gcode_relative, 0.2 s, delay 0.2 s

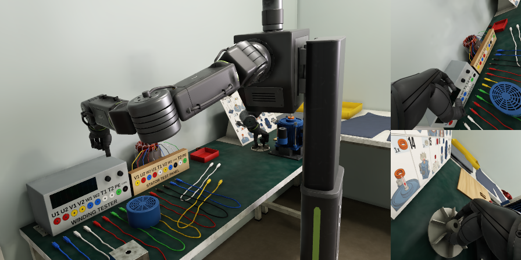R 274 -540 16, 0 0 -100, -49 -87 -1, 16, tips 13 19 105, 13 59 105, 5 37 63, -8 34 56, -18 33 50. L 503 321 267, 0 0 -100, -76 65 0, 10, tips 14 -23 90, 15 -56 92, 6 -36 63, -9 -34 55, -18 -33 50. Base. Camera -230 1015 627, 48 -83 -29, -88 -48 -8

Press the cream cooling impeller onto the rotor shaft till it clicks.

T1 G91 G1 X0.0 Y0.2 Z0.8 A0.0 B0.0 C0.0 S0.0
T1 M100 (thumb) 1.5 14.7 -5.2
T1 M100 (index) 2.4 -15.5 -6.1
T1 M100 (middle) 0.0 0.0 -3.4
T1 M100 (ring) 0.1 0.2 -3.6
T1 M100 (little) -0.1 0.0 -2.1
